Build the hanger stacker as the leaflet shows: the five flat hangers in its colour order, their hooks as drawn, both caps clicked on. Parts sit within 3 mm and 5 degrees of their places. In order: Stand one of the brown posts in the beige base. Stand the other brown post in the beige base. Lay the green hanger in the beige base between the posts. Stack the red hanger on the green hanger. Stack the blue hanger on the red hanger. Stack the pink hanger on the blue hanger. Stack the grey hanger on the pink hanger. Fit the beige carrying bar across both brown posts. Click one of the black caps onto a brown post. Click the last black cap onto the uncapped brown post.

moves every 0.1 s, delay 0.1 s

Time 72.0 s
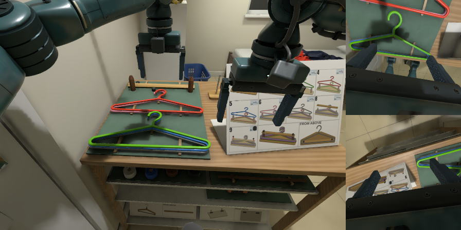C538 R540556315500600500401500511110e606513280 L491554367500600500599500489110e442513312 E506538

hold
B500499502
B498497506
B497493512
B495489518
B494486524
B492483529
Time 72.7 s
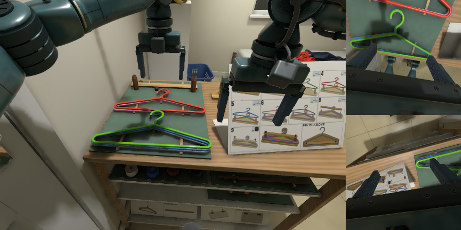C538 R540556315500600500401500511110e606513280 L491554367500600500599500489110e442513312 E506538

B491480535
B490477540
B489474545
B488471549
B487469553
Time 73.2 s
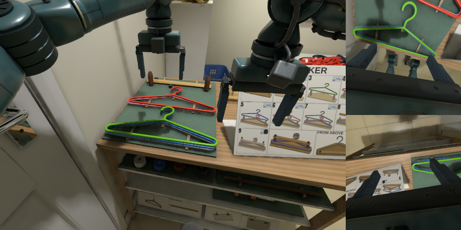C538 R540556315500600500401500511110e606513280 L491554367500600500599500489110e442513312 E506538

B486467557
B486465560
B486463563
B485462565
B484461567
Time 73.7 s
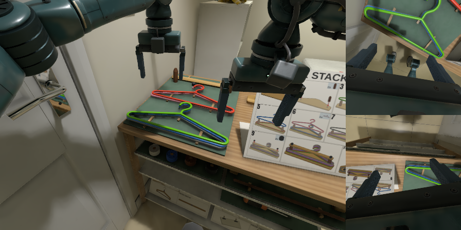C538 R540556315500600500401500511110e606513280 L491554367500600500599500489110e442513312 E506538

B484460568
B484459569
B484459569
B484460569
B484461568
